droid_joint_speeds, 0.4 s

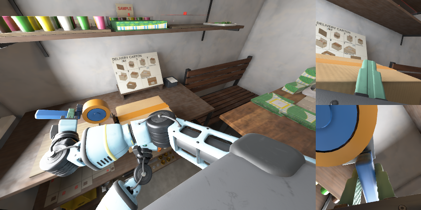R joints 93 -12 -94 72 -18 -86 -148, 609 151 278, 100 -1 1, 1 45 -89, 22. L joints 44 1 -66 89 -91 -38 104, 488 -145 186, 82 -47 33, -50 -87 0, 0. Torso joints 453. Base. Head -27 40. Camera 161 -37 597, 68 -34 -65, -45 -89 0

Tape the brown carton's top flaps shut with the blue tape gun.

[-0.12, 0.03, -0.10, -0.06, -0.10, 0.04, 0.13, 1.00, 0.00, 0.00, 0.00, 0.00, 0.00, 0.00, 0.00, 1.00, 0.000, 0.000, 0.000, 0.000, 0.00, 0.00]
